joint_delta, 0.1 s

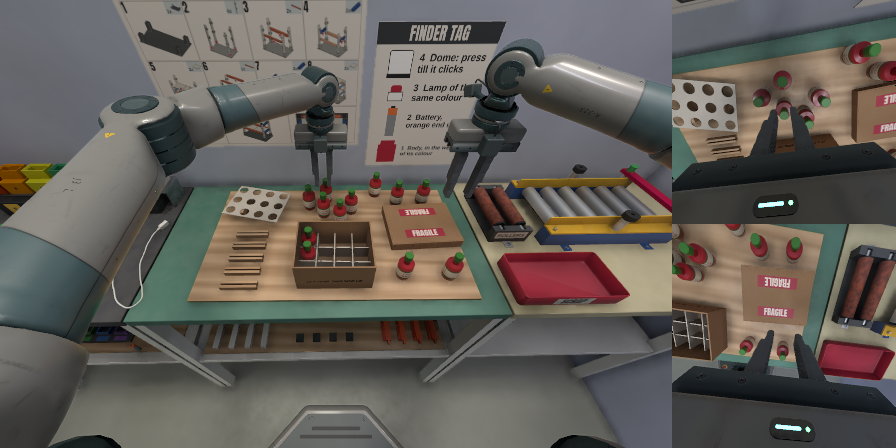R joints 93 49 -83 103 -86 99 -126, 600 -289 212, 0 0 -100, 0 -100 0, 38. L joints 91 10 -93 63 92 -88 53, 734 36 134, 0 0 -100, 1 -100 0, 23. Torso joints 688. Base. Head 0 48. Camera 136 -2 612, 67 0 -74, 0 -100 0

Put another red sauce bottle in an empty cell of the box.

L496505498514497504509515 B500500500
